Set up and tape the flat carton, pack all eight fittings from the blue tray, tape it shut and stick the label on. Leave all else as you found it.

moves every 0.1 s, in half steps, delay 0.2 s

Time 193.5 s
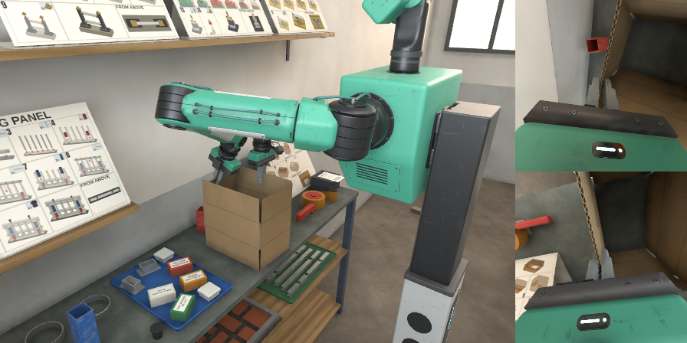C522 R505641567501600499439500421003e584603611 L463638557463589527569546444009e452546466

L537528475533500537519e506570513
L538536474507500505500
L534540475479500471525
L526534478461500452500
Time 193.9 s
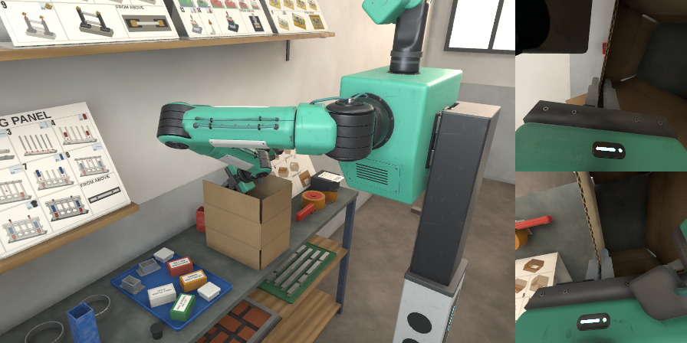C522 R505641567501600500439500421003e584603611 L470643553440564547550576460021e452558466

L522532479454500444500
L516526484455500442500e500466510
L511522488456500443500
L508520494461500449500
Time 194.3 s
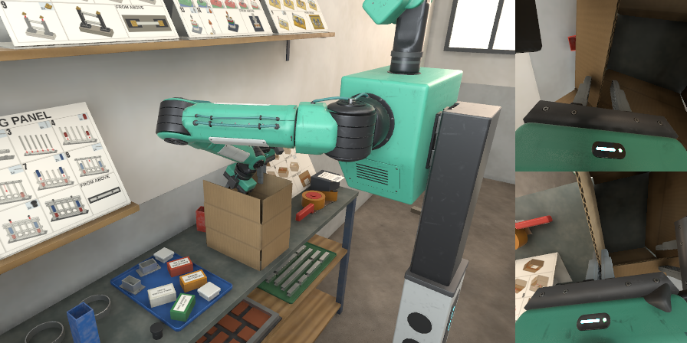C522 R505641567501600499439500421003e584603611 L475650548466591526571542443035e452555465

L507520496469500459500
L505514496483500476500
L503506497492500491500
hold
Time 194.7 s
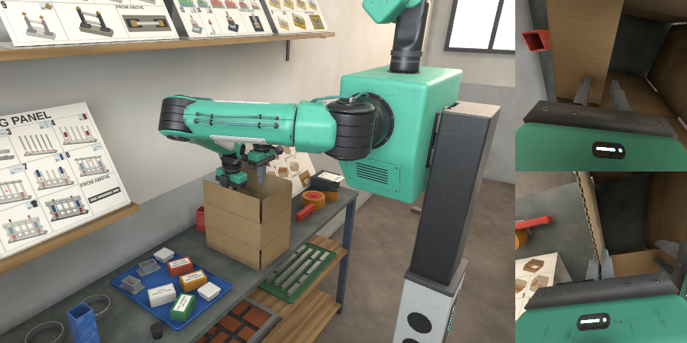C522 R505641567501600499438500421003e584603611 L476654548498600501578502437035e452554468

hold
R502500499501502502529
hold
hold
